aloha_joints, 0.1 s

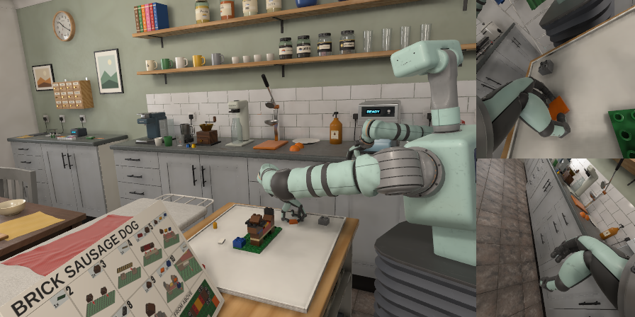R joints 48 77 -30 124 87 -111 113, 488 -324 996, 3 1 -100, 90 -43 2, 40, tips 13 13 104, 20 66 105, 5 66 105. L joints 79 30 -70 57 145 -108 -54, 507 81 857, -6 17 -98, 66 75 9, 16, tips 14 -19 91, 14 -58 91, 5 -37 57. Torso joints 235. Base. Camera -249 1011 1385, 73 -65 -22, -67 -74 -6
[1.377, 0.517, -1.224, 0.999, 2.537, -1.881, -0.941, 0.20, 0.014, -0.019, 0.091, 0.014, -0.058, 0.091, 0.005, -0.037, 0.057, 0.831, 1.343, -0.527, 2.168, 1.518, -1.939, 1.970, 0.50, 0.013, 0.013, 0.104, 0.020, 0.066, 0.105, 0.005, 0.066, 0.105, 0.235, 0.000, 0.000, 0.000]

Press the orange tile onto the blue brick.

[1.395, 0.536, -1.220, 1.024, 2.561, -1.899, -0.913, 0.02, 0.014, -0.021, 0.090, 0.014, -0.054, 0.090, 0.005, -0.037, 0.055, 0.831, 1.344, -0.526, 2.169, 1.519, -1.939, 1.971, 0.50, 0.012, 0.013, 0.104, 0.020, 0.066, 0.105, 0.005, 0.066, 0.105, 0.235, 0.000, 0.000, 0.000]
